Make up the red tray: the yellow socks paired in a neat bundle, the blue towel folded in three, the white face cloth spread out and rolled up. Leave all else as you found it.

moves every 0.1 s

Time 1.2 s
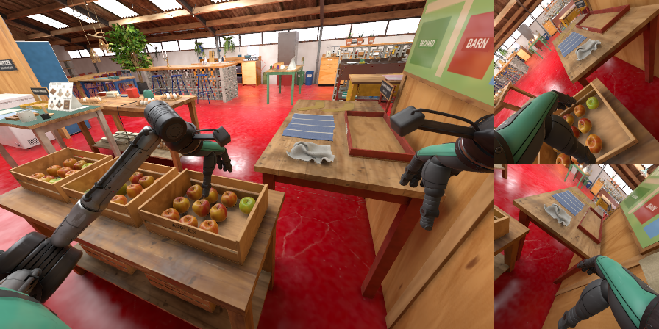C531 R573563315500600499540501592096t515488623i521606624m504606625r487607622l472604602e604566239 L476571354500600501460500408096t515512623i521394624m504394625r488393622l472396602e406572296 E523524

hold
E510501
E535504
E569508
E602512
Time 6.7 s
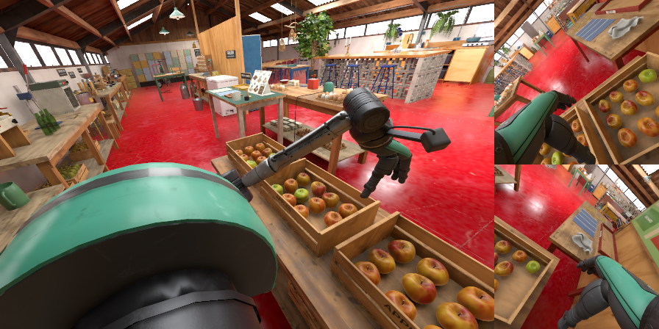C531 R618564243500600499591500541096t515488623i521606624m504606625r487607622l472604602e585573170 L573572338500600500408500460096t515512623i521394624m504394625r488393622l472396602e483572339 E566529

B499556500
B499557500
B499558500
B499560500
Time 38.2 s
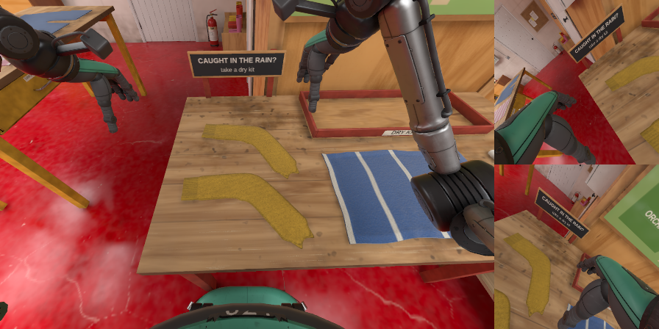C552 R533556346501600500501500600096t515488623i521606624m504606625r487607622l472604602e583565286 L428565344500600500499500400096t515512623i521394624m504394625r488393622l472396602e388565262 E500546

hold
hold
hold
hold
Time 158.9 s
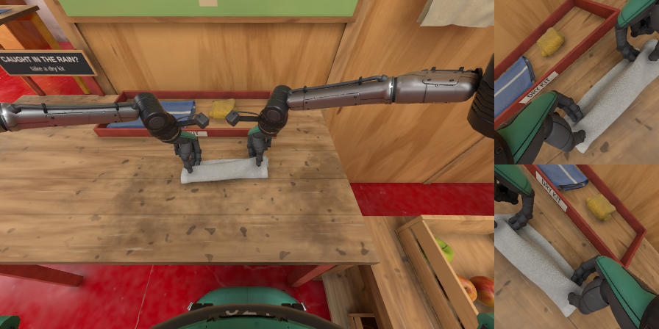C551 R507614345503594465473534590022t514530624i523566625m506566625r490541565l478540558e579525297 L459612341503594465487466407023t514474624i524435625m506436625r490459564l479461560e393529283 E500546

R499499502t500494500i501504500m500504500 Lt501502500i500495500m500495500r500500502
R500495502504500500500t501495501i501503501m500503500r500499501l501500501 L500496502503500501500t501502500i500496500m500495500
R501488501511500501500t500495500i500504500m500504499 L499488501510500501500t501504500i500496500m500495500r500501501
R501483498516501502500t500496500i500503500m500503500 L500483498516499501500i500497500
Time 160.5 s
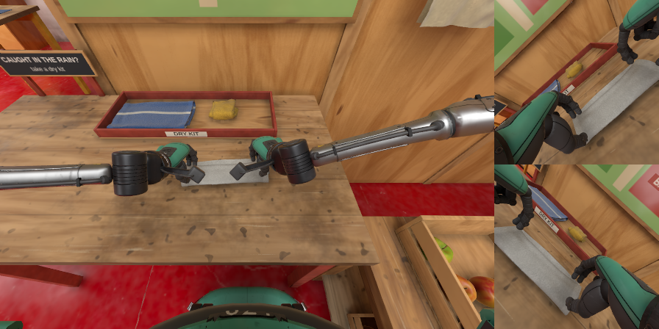C551 R508607334495598518474482595036t515521624i524572625m506572625r490540566l479539559e593524290 L459605331502598518489518402036t515479624i524428625m507427625r490460566l479461560e380533267 E500546

R503519490511502503500 L503519493511502499500
R503524490511502503500e499526502 L503524493511502498500e501515500
R502522495507502502500e496519503 L502521497507502499500
R501521499504501501500 L500521500504501500500
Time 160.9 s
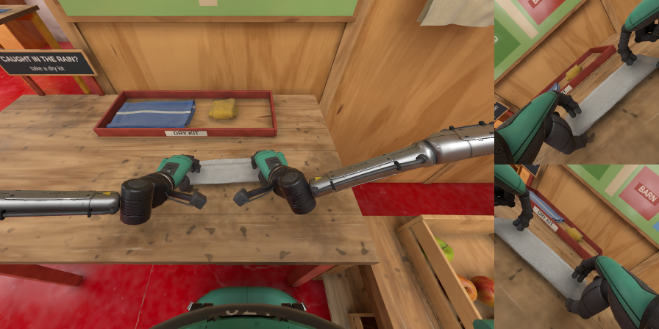C551 R509615331492595530477469592039t515520624i524574625m506574625r490540566l479539559e593532291 L460613329504595531486531406040t515480624i524426625m507426625r490460566l479461560e381538267 E500546

R500519501t500502500i500498500m500497500e499519499 L500519501t500498500i500502500m500503500
R500512502t501507499i500497500m500497499r500500499 L499512502t501495499m500502499
R501506502t502516497i499493499m500493498r500500497l500500498 L499506502t502487497i499506499m500506498r500499498l500500498
R501505504499500500500t503527492i499487497m500487496 L499506504499500500500t503475493i499512497m499511496r500500497
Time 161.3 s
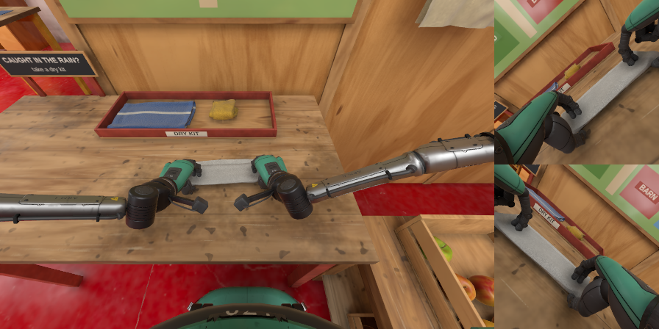C551 R509619332492595531477468592023t516531623i523569625m506569624r490540564l479539558e592537291 L460617331504595532486532406026t516471622i523430625m507430624r490460565l478461559e382540269 E500546

R500503505t504536484i498480494m499481493r500500497l501500497 L499504505t503474492i499514497m499513496r500500497l501500497
R500501504499500499500t504530485i498481494m499482493r500500497 L499501503499499500500t503472488i498516496m499516495r500500497
R500501502499500499500t502520490i498484495m499486495l501501498 L499501501498499500500t502478489i498516495m499515495r500500497l501499498
R501501502m500486495r500500497l500500498 L499501502t502480490i498516495m500514495r500500497l501500498
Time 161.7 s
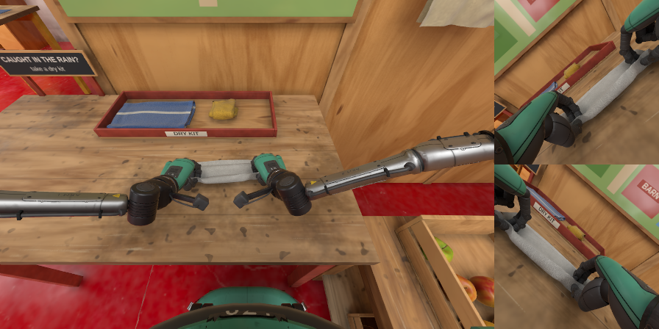C551 R509619333492595530477469592001t517546618i523562624m505562623r490540561l479540556e592537291 L460617332505595531487531406000t517454618i523437624m505439622r490460561l479460556e382540269 E500546

R501501503498500500500t502521488i498484494m500485494l500500498 Lt503479489i498517494m500514495r500500497l500500498
R501502504t503523487i498482493m499483493r500501497l500500498 L499502503498500500500t503478488i498518494m500515494l500500498
R501502504498501499500m499483493r500501497l500501498 L499502504t503477487i498519493m499516493r500499497l500500498
R501502504t502524486i498481493l500501498 L499502504t503476487i498520493m499516493l500499498
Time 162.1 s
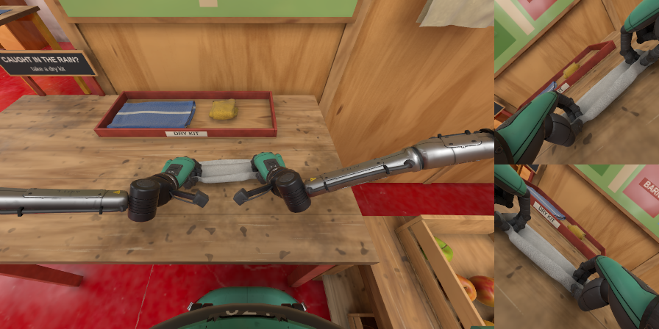C551 R509619334493595529477470593000t518546619i523561624m506560623r490541558l478541553e592537291 L460617333505595529486530406000t518454619i524438624m507440623r490459558l479460553e382540270 E500546

R501502504498500499500m500483492r500501498l500501498 L498502504498500501500t502475486m498517493
R501503504t502525486i497481493 L499502504i496520492m498517492r499499499l500499499
R501503504498500500500t502526486r500501499l500501499 L499503504t502473485m498518491l500499499
Ri496481492m499482491r500502499 Li496520492r499499499
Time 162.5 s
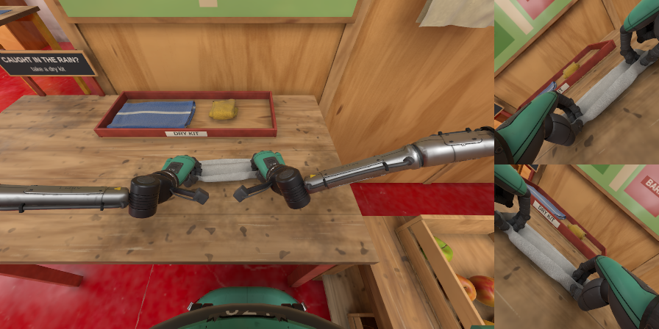C551 R509619335493596527476472593000t518546620i524561625m507560624r490542556l478542551e592536291 L460617334504596528486529405000t518454620i523439625m506442624r490459557l478459552e383539270 E500546

Rt502527485i497480492 Lr500498499
Lt503473484i497521491
Rt501528484i496479491 Li497522491
Rm494481491 Lm500517491
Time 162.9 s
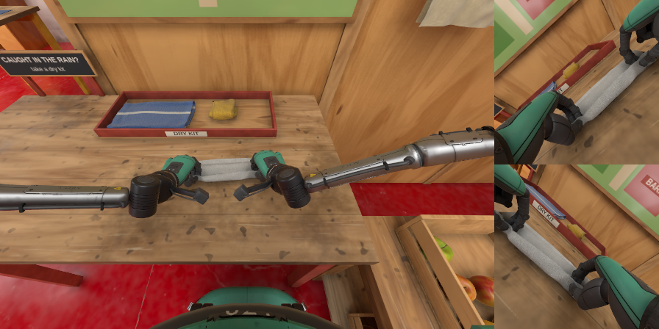C551 R509619335493596527477472593000t520546620i524561625m510560624r490543556l478542551e592536291 L460617334504596528486529405000t517454620i522439625m505442624r490457556l478458551e383539270 E500546

R500503501
Ri497478491m498480490 Lt503472484
Rm503485492 Lm499518491
hold
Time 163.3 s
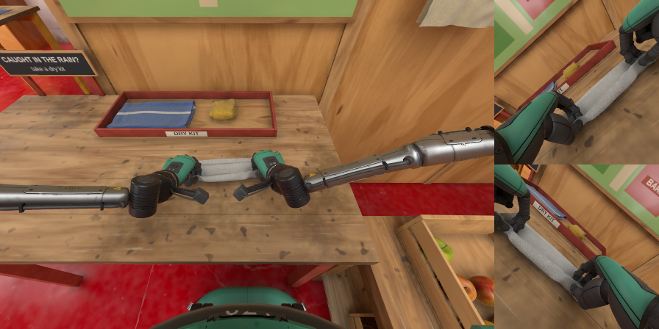C551 R509619335493596527476472593000t518547620i522561625m503555623r490543556l478542551e592536291 L460617334504596529486529405000t518454620i523439625m508442624r490457556l478458551e383539270 E500546

Lt503472483
Rt502528483i497477491m501485492 Lt502471483i497523491
R501502501498501499500 L499502502498499500500
R501491506492501498500 L498491507491499501500
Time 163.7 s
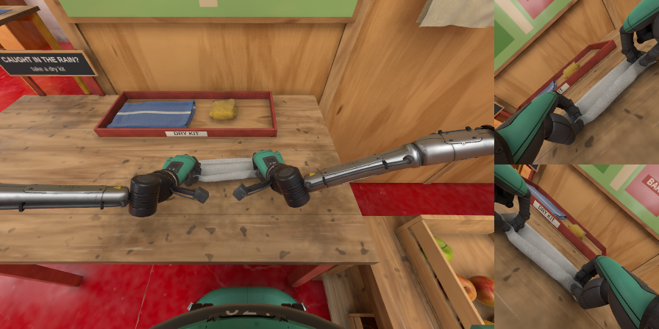C551 R509619335493596526476473593000t517547620i517562625m503554623r490543556l478542551e592536292 L460617334504596527486527405000t519455621i521439626m509443625r490457556l478458551e383539270 E500546

R501479512485501496500i502476490e496468503 L498480512484499502500t502470482m496518490
R500475517481500496500 L499476517481500502500i499523490m496519490
R498479519480500496500 L500480519480500502500
R498488521480500497500 L499489521480500501500
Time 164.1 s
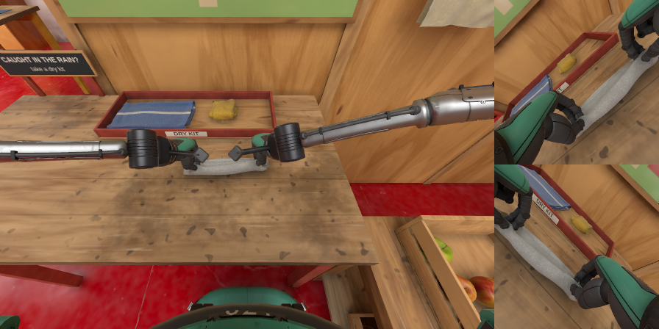C551 R509611341499600500476500597000t518546620i518562626m503553623r490543556l478542551e589524293 L460609339501600500486500401000t521455621i526440626m505446624r490457556l478458551e385531274 E500546

R498494524481499498500 L499495523480500500500t500469481
R498502527481499498500 L498503526481501499500
R498508530482500499500 L498508529482501499500e526496526
R498511530485500499500t503529482 L498511529484500499500t499468481m499516491
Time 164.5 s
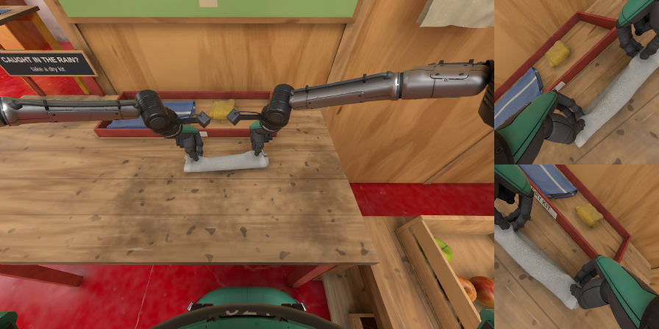C551 R508612351501596474476526593000t518546621i518561625m503553623r490543556l478542551e580523297 L459611349501596474485474405000t522455621i527440626m505447623r490457556l478458551e394527284 E500546

R498510528488499500500t502527484i502477491m502488493 L499509528488500499500
R499506518493499500500t501521489i503481493m503492495 L499506518493500500500t498475488i494518493m499512494r500501502l500500501
R500502508t501518492i503483494m503494497 L499502508t495493497i496509497m499502498r500504504l500501503
R500498502t499512495i502486495m503496498r500499502l501499501 L500499501500500500500t493509502i497501499m500494501r500502508l500501505
